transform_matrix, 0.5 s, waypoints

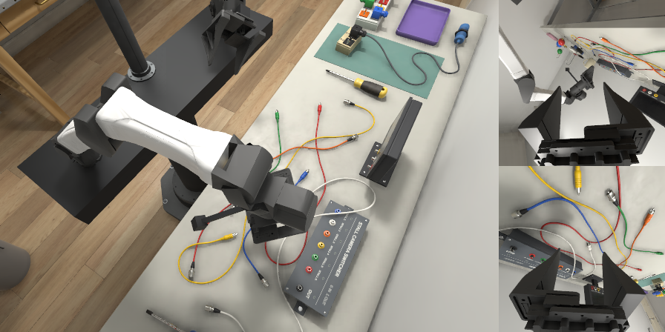R 538 -186 902, 14 31 -94, -72 69 12, 75. L 250 65 982, 53 -79 -31, 53 60 -60, 75. Camera 653 -348 1511, -30 36 -88, 81 58 -4
right matrix: -0.682 -0.718 0.137 0.538 -0.659 0.685 0.309 -0.186 -0.316 0.120 -0.941 0.902; gripper: 0.075
left matrix: -0.660 0.532 0.531 0.250 -0.152 0.597 -0.788 0.065 -0.736 -0.601 -0.313 0.982; gripper: 0.075

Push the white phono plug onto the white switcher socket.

right matrix: -0.388 -0.899 0.203 0.574 -0.864 0.432 0.261 -0.124 -0.322 -0.074 -0.944 0.874
